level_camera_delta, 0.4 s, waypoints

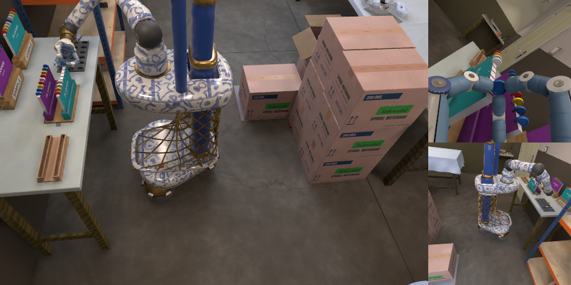R -607 991 1128, 15 0 -99, -91 -40 -14, 17, tips 0 -18 132, 14 8 132, -15 7 132. Base. Camera 1915, 4 80 59, 100 -6 0

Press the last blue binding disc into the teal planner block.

R500500500500500502485t500501500i497499498m504499497 B500500500
